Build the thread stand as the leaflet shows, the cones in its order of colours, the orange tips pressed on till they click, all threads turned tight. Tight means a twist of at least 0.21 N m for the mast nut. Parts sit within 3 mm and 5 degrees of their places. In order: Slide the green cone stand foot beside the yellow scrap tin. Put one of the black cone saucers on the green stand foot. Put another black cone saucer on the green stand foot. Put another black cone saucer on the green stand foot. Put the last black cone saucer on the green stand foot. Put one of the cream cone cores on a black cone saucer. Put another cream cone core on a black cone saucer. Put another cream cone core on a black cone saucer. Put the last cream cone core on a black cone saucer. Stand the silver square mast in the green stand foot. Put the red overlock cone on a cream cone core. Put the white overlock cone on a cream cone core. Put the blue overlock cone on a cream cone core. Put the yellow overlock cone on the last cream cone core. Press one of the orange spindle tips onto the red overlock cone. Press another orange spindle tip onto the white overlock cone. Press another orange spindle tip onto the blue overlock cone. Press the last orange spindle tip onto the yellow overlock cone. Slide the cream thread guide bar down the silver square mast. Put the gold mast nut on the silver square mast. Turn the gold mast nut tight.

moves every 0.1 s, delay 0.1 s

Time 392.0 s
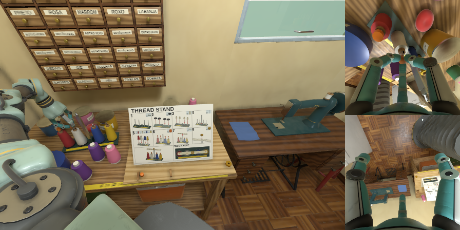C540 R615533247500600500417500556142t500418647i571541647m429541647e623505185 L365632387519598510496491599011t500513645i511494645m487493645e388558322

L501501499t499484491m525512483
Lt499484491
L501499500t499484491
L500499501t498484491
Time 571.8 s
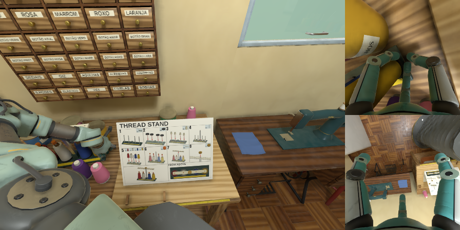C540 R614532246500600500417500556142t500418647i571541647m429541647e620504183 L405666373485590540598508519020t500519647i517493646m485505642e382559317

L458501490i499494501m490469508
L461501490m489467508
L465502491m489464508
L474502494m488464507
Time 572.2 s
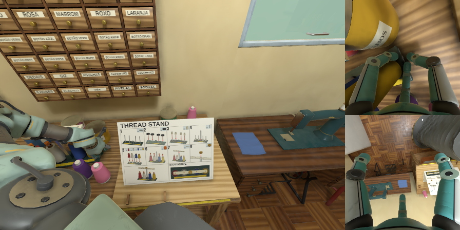C540 R614532246500600500417500556142t500418647i571541647m429541647e620504184 L398666372485591539598508521020t500519647i516489647m485503643e380557314

Lm486464507
L484502496i500500501m486463507
Li500501500m486461506
Lm485460506
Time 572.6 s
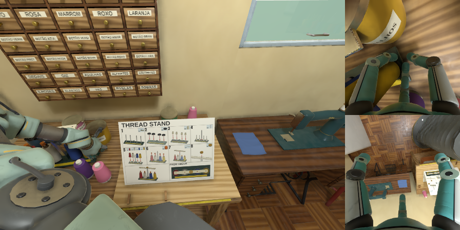C540 R614532247500600500417500556142t500418647i571541647m429541647e621504185 L396666372487591540598505521021t500519647i516487647m485500644e380556313

Li500502499m485459505
L484503496i500502499m485458505
Lm485457505
Lm484455504
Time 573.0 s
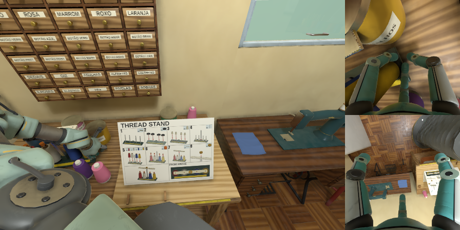C540 R614532247500600500417500556142t500418647i571541647m429541647e621504184 L396666371488590541598504521020t500519647i516489647m484499645e379556313

Lm484454504
Lm484453503
Lm484452503
Lm484451502
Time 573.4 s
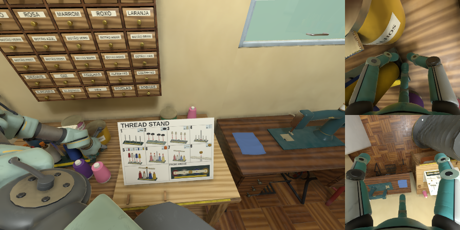C540 R614532247500600500417500556142t500418647i571541647m429541647e621504184 L396666372488590541598504521021t500519647i516490646m483498645e379556313

L481504495m483451502
L478504494m483450502
L474504493m483450502
L471505493m482449502
L468505492
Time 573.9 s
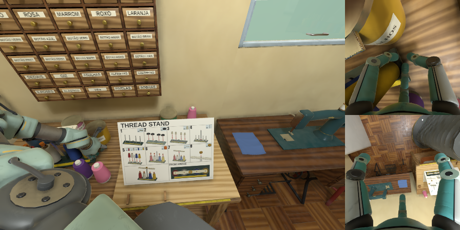C540 R614532247500600500417500556142t500418647i571541647m429541647e621504184 L395666372489590541598503521021t500519647i516490646m482499645e379556312

L466505491m482446502
L467505491
L469506491m482444502
L478505494i501500501
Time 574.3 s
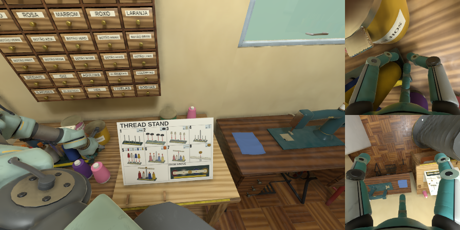C540 R614532247500600500417500556142t500418647i571541647m429541647e620504184 L391666371488591541598504521022t500519647i516491646m481501645e378555311

L490505497
L499504499
L504504500m481449501
L506502500i499500499m482452499
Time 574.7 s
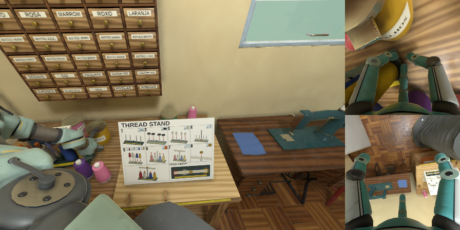C540 R614532247500600500417500556142t500418647i571541647m429541647e621504185 L392666371488591541598504522024t500519647i517490647m482491647e379555312

L505501500m483458499
L501500498m486463497
Lm487470498
Lm489475498
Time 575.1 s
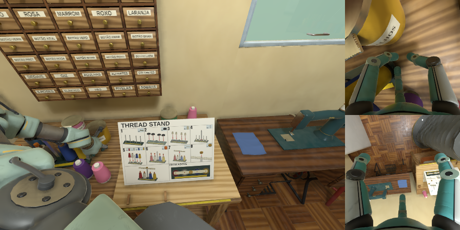C540 R614532247500600500417500556142t500418647i571541647m429541647e621504184 L397666372487590541598505522033t500519647i516491646m480472649e380556313

Lm491480498
Lm492483499
L492500496m494486499
Lm495488500
Lm496491500
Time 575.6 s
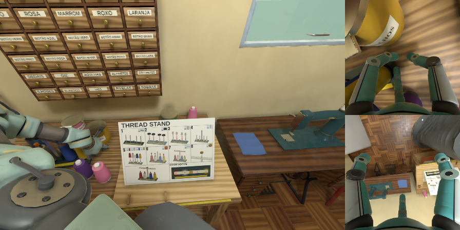C540 R614532247500600500417500556142t500418647i571541647m429541647e622504184 L398666372487590541598505521033t500519647i516491646m481471649e381556313

Lm497493500
Lm498495500
L499499497t500507500i507496500m492493499
L509498495t500516500i514492501m483489498
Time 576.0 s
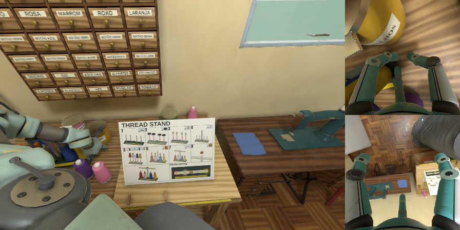C540 R614532247500600500417500556142t500418647i571541647m429541647e622504184 L397666371486590541597505522030t500519647i516491646m481475649e381556313

L521495493t500519500i517490501m477487497
L532489489i513493500m479489496
L536478485498500500500t500506500m490500498
Re501500501 L530463480497500499500m502511501e489491482
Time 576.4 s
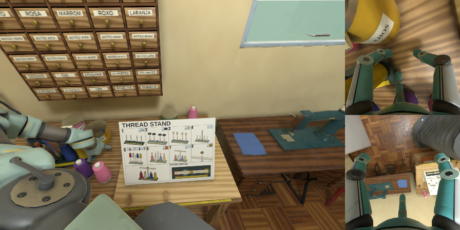C540 R615531247500600500417500556142t500418647i571541647m429541647e623504184 L402665370485590540597506522067t500537647i531482647m463465646e382556313

L521450475496501499500m507514502
L514442472495501498500m507513501
L512441469494501498500
L511442468493501498500
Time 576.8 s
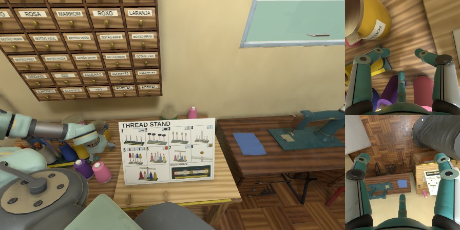C540 R614532247500600500417500556142t500418647i571541647m429541647e622504184 L410652363486592537598506521064t500539647i534481646m464477647e377552306

L511448466491501497500
L509461464487501496500
L507475463483501494500e495490482
L506488462480502494500
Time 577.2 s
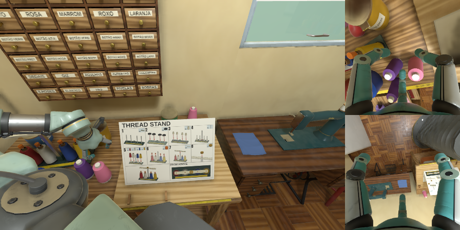C540 R615532247500600500417500556142t500418647i571541647m429541647e623505185 L414635352490595528598505520062t500539647i534481646m466480646e373545295

L504496465480502493500
L503502471482501494500
L502507478486501496500
L501512485
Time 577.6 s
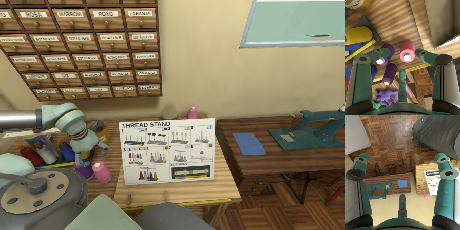C540 R615532247500600500417500556142t500418647i571541647m429541647e623505185 L416633340497600507598502517062t500539647i534481646m466480646e372544292

L501514490496500499500
L500510494
L500505497
L500501498
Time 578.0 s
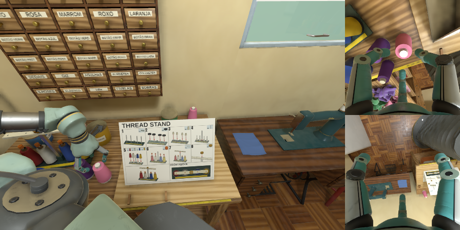C540 R615532247500600500417500556142t500418647i571541647m429541647e623505185 L416637336499600500599501517062t500539647i534481646m466480646e373544294

hold
hold
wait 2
L501504499
L501509499500501499500
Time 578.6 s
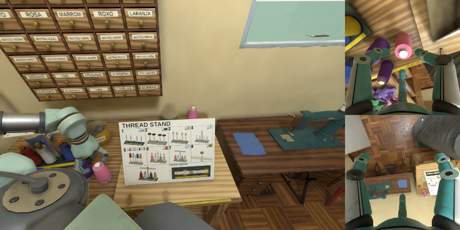C540 R615532247500600500417500556142t500418647i571541647m429541647e623505185 L416638336499600500599501517062t500539647i534481646m466480646e373544294

L502515499
L501518499
L501520499
L501519499501500499500
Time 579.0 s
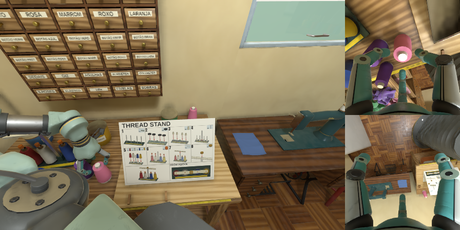C540 R615532247500600500417500556142t500418647i571541647m429541647e623505185 L417642336500600499599501516062t500539647i534481646m466480646e373545296

L500516499
L500512499
hold
hold
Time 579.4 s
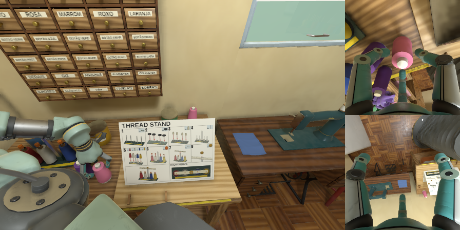C540 R615532247500600500417500556142t500418647i571541647m429541647e623505185 L417648336500600500599500516062t500539647i534481646m466480646e374547299

hold
hold
Lt500496500i497502500m503502500
Lt500495500i496502500m504502500
Lt500495500i496502500m504502500
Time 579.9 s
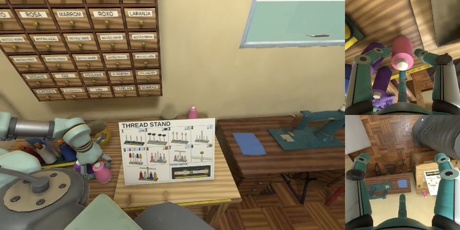C540 R615532247500600500417500556142t500418647i571541647m429541647e623505185 L417649336500600500599500516059t500537647i533481646m467481646e374547299

Lt500495500i496502500m504502500
Lt500495500i496502500m504502500
Lt500495500i496502500m504502500
Lt500495500i496502500m504502500
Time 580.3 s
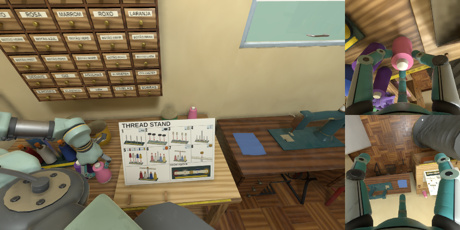C540 R615532247500600500417500556142t500418647i571541647m429541647e623505185 L417649336500600500599500516048t500531647i528484646m472483646e374547299

Lt500495500i496502500m504503500
Lt500495500i496502500m504503500
Lt500495500i496502500m504503500
Lt500500499i501500500m504502500
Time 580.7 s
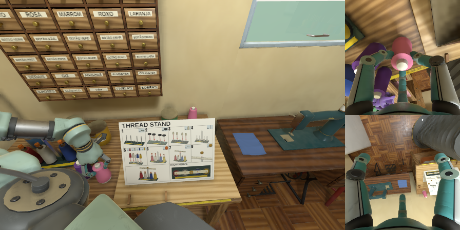C540 R615532247500600500417500556142t500418647i571541647m429541647e623505185 L417649336500600500599500516039t500526647i525485647m476486646e374547299

Lt500501500i501500500m501501500
Lt500493497i493505497m506504497
Lt500487496i486509495m511507495
Lt500487495i485509494m513507494
L500499499
hold
Lt500489496m512508495
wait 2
L500487499e498500494
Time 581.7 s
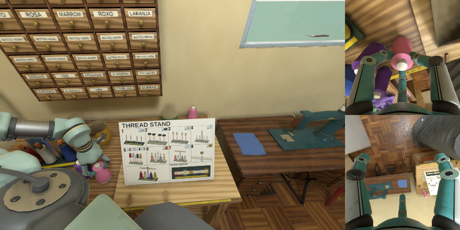C540 R615532247500600500417500556142t500418647i571541647m429541647e623505185 L417649336500600500599500516035t500524646i523486646m479487646e374547299

L499475501500499500500e496497488
L494463510500497500500
L488459520500496500500
L480467535500495500500t500487495i485509493m514509493
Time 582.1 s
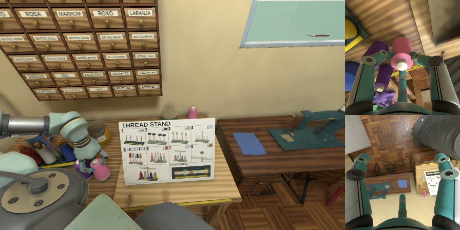C540 R615532247500600500417500556142t500418647i571541647m429541647e623504185 L416641338500600500598500518035t500524646i523486646m479488646e373546296

L475480546500495500500t500486494i483511492m516510492
L471493554500495500500t500484493i482512491m518511491
L470502555500495501500
L473512547500495501500
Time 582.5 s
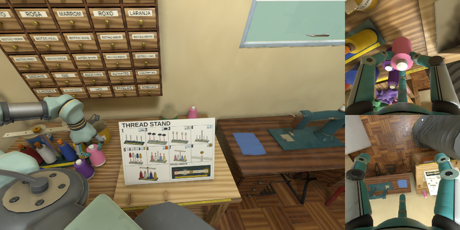C540 R615532247500600500417500556142t500418647i571541647m429541647e623504185 L408635353500600500597500524034t500524646i523486646m479488646e374545298

L479521536m517511491
L487524521501497500500
L494523510
L498515502
